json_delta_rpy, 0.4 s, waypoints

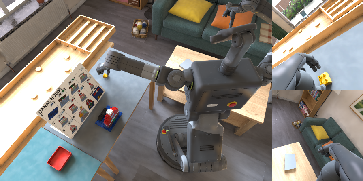R 454 -182 421, 0 0 -100, 100 0 0, 96, tips 15 -12 123, 21 106 124, 4 106 125, -13 107 122, -28 104 102. L 398 665 47, 0 0 -100, -37 -93 0, 43, tips 14 -18 124, 23 -76 125, 7 -76 125, -10 -40 66, -22 -39 59. Base. Camera -509 416 1207, 53 1 -85, -5 -100 -4

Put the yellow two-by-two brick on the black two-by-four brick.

{"right": {"position": {"x": 0.7, "y": -0.3, "z": -0.3}, "rotation": {"roll": 0.0, "pitch": -0.1, "yaw": 0.0}}, "left": {"position": {"x": -0.3, "y": -0.8, "z": -11.6}, "rotation": {"roll": -0.1, "pitch": 0.1, "yaw": -0.5}, "thumb": {"thumb_x": 0.1, "thumb_y": 0.6, "thumb_z": 0.0}, "index": {"index_x": 0.0, "index_y": 0.1, "index_z": 0.0}, "middle": {"middle_x": 0.0, "middle_y": -0.1, "middle_z": 0.0}, "ring": {"ring_x": -0.1, "ring_y": 0.1, "ring_z": -0.6}, "little": {"little_x": 0.2, "little_y": 0.1, "little_z": 0.2}}}
